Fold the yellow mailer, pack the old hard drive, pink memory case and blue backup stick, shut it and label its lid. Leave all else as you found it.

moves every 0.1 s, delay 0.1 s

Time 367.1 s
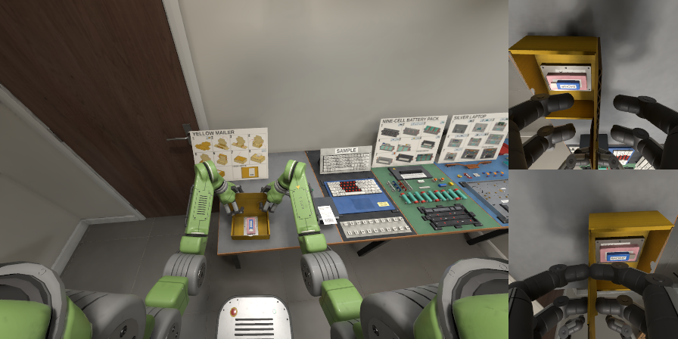C548 R511668350458591500500500400000t519490630i518503630m482509625r482489626e546626275 L484668350542591500499500600038t518527631i518473631m482473631r482527630e453631275

L489499499
L480499499
L462500499
Rt500515488i500475477m500486490r500517489 L450500499
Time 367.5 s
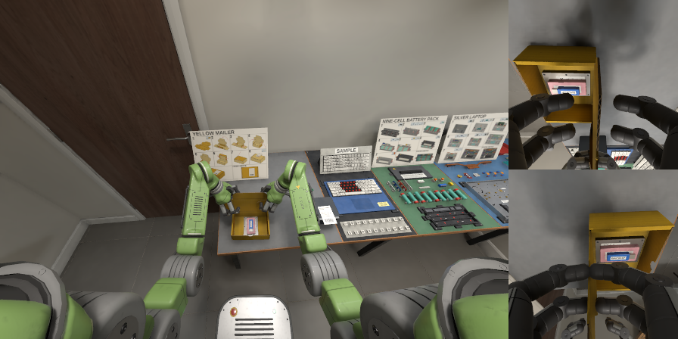C548 R511668350458591500500500400000t519490630i518504630m482509625r482489626e546626275 L478668350542591501498499600038t518527631i518473631m482473631r482527630e451631274

Rt500513490i500477480m500489492r500514491 L447499500
Rt500510492i500480484m500492495r500511494 L460499511500502501500
L483499528500506501500
Rm500492494 L505499531500510501500
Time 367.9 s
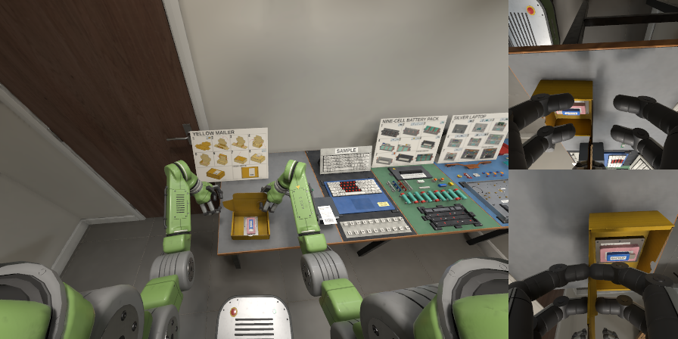C548 R511668350458591500500500400000t519490630i518503630m482509625r482489626e546626275 L457668353543591501500499600038t518527631i518473631m482473631r482527630e444627282

L522499518500512501500
Rt500511492i500479483m500490493r500512493 L527499500500513501500
Ri500480484m500491494r500511494 L520498485501515500500
Rt499512491i500478481m500489492r500513492 L514498478501514500500
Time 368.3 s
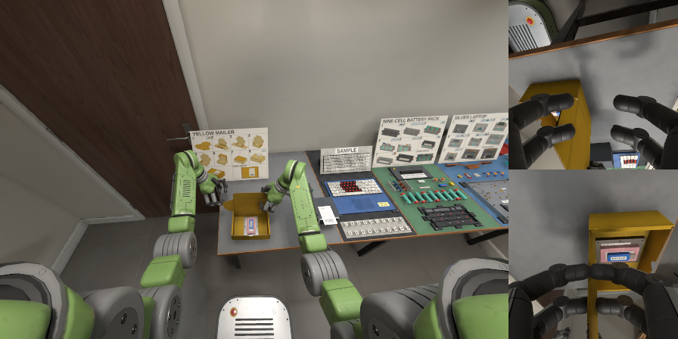C549 R511668350458591500500500400000t519490630i518503630m482509625r482489626e546625274 L463668359541591493516500599038t518527631i518473631m482473631r482527630e446624287

Rt499514489i500476478m500486490r500516490 L512499478500510500500
Rt500516488i500474476m500484488r500518488 L513500481500506500500
L515501485
L517500488
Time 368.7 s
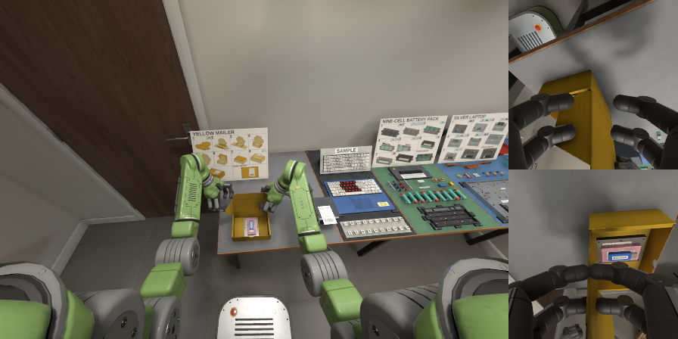C548 R511668350458591500500500400000t518490630i518503630m482510625r482490626e546626275 L469668351540591487532499595038t518527631i518473631m482474631r482527630e449624283

L517499490m500499500
L514499493t500492500i500505500m500505500r500495501
L509499496t500493499m500505500r500495500
L506500498499496500500t500495500i500505500m500499500r500495500
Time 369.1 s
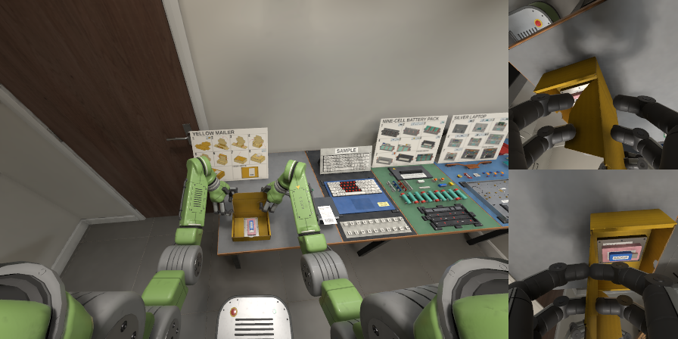C548 R511668350458591500500500400000t519490630i518504630m482509625r482489626e546626275 L476668347540591487532499595032t518523631i518475631m482476631r482525631e451626279

L507500498499489500500i500505500m500497500r500499500
L508499499500483500500i500505500
L508499499501481499500t500498500i500505500r500501500
L507499500501482500500t500497500i500505500
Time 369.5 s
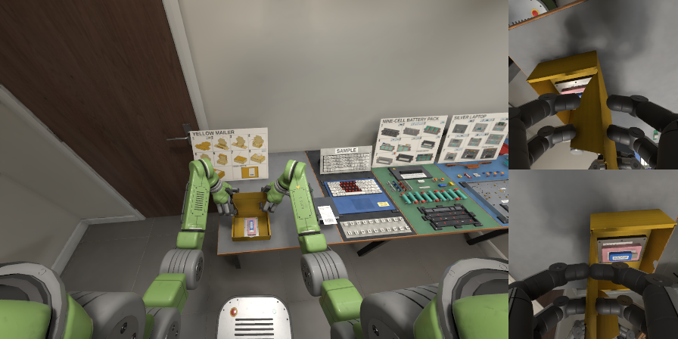C548 R511668350458591500500500400000t519490630i518504630m482509625r482489626e546626275 L479668347541591494515500599023t518520631i518481631m482473631r482523631e452630275

Rt499512491i500477481m500488491r500514491 L505500500500484501500t500497500i500505500
Rt499510493i500480485m500491494r500511494 L504499501500487501500t500497500i500505500
L504499501500489501500i500505500
L504499501500491501500t500498500i500505500
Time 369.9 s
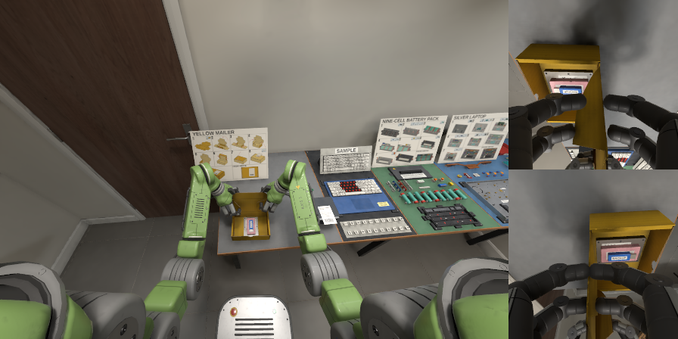C548 R511668350458591500500500400000t519490630i518503630m482509625r482489626e546626275 L481668348541591503494500600015t518517631i518486631m482473631r482524631e452632272

L503499501500493501500t500503500i500505500
L503499501i500506500
L503499501500500500500i500506500
L502500502500504499500t500493496i500510493m500512495r500488495
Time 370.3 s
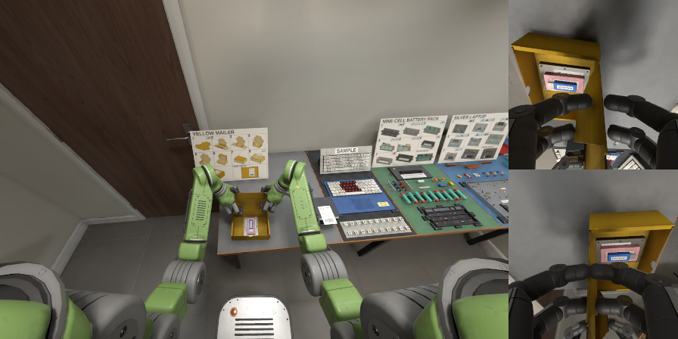C548 R511668350458591500500500400000t519490630i518503631m482509625r482489626e546626275 L482668349539592507484500599011t518518631i518492631m482473631r482524631e453633271

Rt500511492i501479483m501490492r501512493 L501500502500510498500t500484491i500519484m500524488r500477487
Rt500513491i501477480m501487490r501515491 L501499502501510498500t500482489i500521481m500526485r500475485
Rt500512491r501514491 Lm500517490r500483490
Rt499513491r501515491 Lt501486491i500521483m500511495
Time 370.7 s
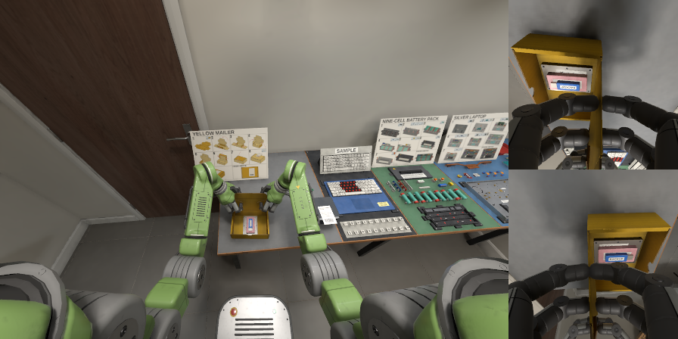C548 R511668350458591500500500400000t519490630i518503631m482509625r482489626e546626275 L483668350542591502495500600000t518513628i518497628m482490623r482512625e453632274

Rt499514489i501475477m501485488r501517489 L500498498500500500500t501485491i500522482m500512494r500482489
Rt500515488i501474475m501484486r501519487 Lt501486490i500522481m500512493
Lt500486489m500513492r500482487
Rt501508494i500485489m500491493r500510494 L501499499500500500500t500493495i500513491m500507496r500490494
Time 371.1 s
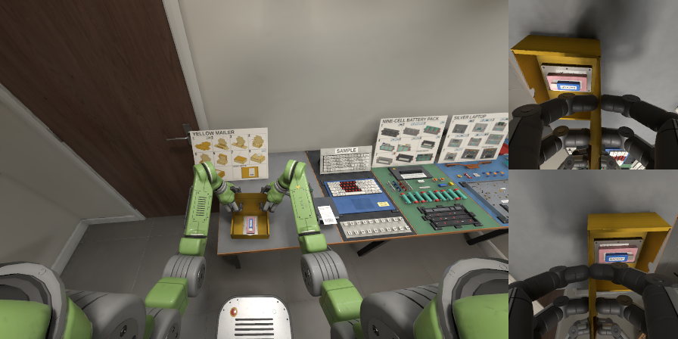C548 R511668350458591500500500400000t518490630i518503631m482509625r482489626e546626275 L483668350542591502496500600000t519512629i518497628m482490624r482511626e453632274

R500500498t499500500i500499500m500499500r500501500 L500499499t499500500i500501500m500501500r500499500
R500500497t499499500i500501500m500501500r500499500 L500499498t500501500i500499500m500499500r500501500
R501499497t500498500i500502500m500502500 Lt500502500i500498500m500498500r500502500
R502499497t500497500i500503500m500503500r500498500 L499499497t500502500i500498500m500498500r500503500
R504499497500499501500t500497500i500503500m500503500r500497500 L496500497500501500500t500503500i500497500m500497500r500503500
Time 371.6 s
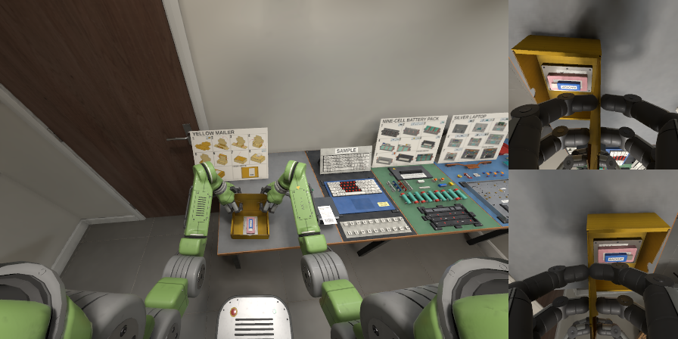C548 R511668349458591500500500400000t518489630i518504631m482510625r482488626e546626274 L483668349542591502496500600002t519514630i518496629m482489624r482512626e453632274

R508499496500498501500t500492500i500513500m500511502r500489502 L492500496500502500500t500509501i500487501m500489503r500509502
R512500496500497500500t500487501i500520500m500520504r500481503 L488500495500503500500t499517500i500478501m500479504r500516503
R517500496500496500500t500485501i500522500m500525507r500477506 L482500495500504500500t499513501i500479502m500475507r500516505
R523500497500493500500t500490501m500515506r500488504 L477500496500507500500t500506501i500486501m500487505r500511503
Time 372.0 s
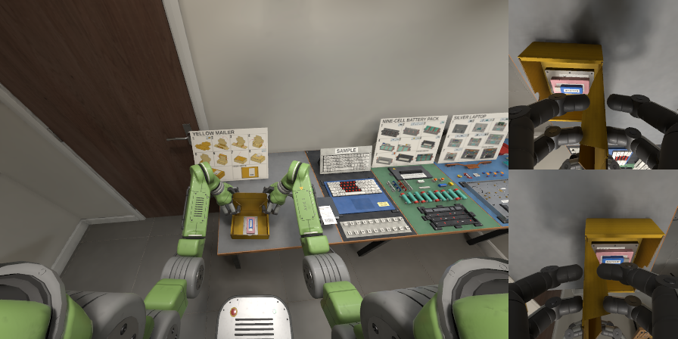C548 R514668348458591499503500400019t518480630i518515631m482521627r482478628e547626273 L480668348542591501499500600024t519524630i518485630m482478627r482521628e452632273

R528499499500492500500m500504502r500498500 L473499498500508500500m500497502r500504501
R532499501500492500500m500496498r500504498 L469500499500508500500t500499500i500497500m500504499r500499499
R529488496501497497500t500501500i500493500m500492498r500506499 L467505508500503504500t500498499i500505500m500507498r500496499
R520468487503506493500t500507500i500488500m500488499r500510500 L468514521500495509500i500505500m500506499r500495500
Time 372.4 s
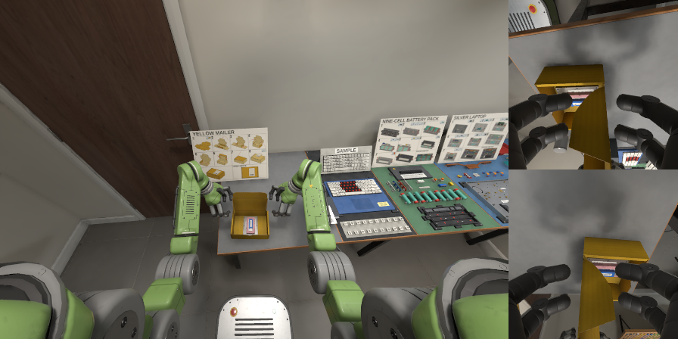C548 R526668348458590494513500401044t518470631i518530631m482534632r482468631e550623275 L468668347543590497509499600043t519530631i518471631m482466632r482531631e448630275

R508453485505510490500t500511499i500488500m500489500r500512500 L478521531501491512500t500494500i500505500m500505500r500495500
R495449490505509488500t500511500i500495500m500489500r500511500 L494525538501493513500i500505500m500505500r500495500
R482451500503507487500t500504500i500497500m500494500r500505500 L510528540501496512500i500505500m500505500r500495500
R470457510502504487500t500499500m500496500r500504500e484466515 L522529539501498509500t500498500i500505500m500505500r500495500
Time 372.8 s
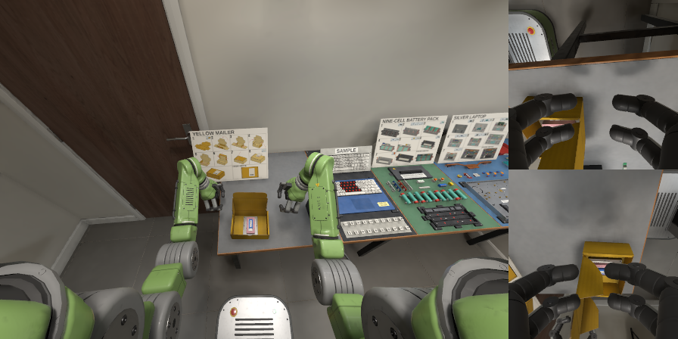C548 R530651344470595505503506400022t518480631i518519631m482521631r482479631e550619269 L459677360529596499502501600032t518525631i518477630m482473631r482525630e447628285

R460468514502502487500t500500499e479468518 L534528529501499506500t500498500i500505500m500505500r500495500
R452482511502501487500t500502500i500499500 L544525514500499503500t500497500i500505500m500505500r500495500
R447495506502501489500t500502499i500495498m500494498r500505498 L549524500t500497500i500505500m500505500r500495500
R445502503502501490500t500501500i500499500m500499500r500500499 L552521495500499499500t500496500i500505500m500505500r500495500
